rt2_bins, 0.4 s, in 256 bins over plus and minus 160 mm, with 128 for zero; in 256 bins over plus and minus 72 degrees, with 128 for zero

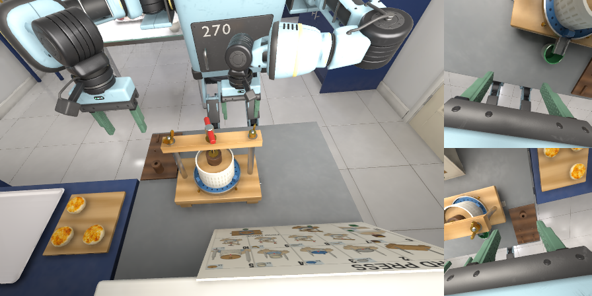R 467 -295 1011, 0 -1 -100, -4 -100 1, 70. L 318 1 885, 0 0 -100, -4 -100 0, 90. Base. Camera 829 -61 1340, -63 -2 -77, 7 99 -8

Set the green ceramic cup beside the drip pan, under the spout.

1 128 128 128 128 128 128 94 128 128 128 128 128 128 46 128 128 128
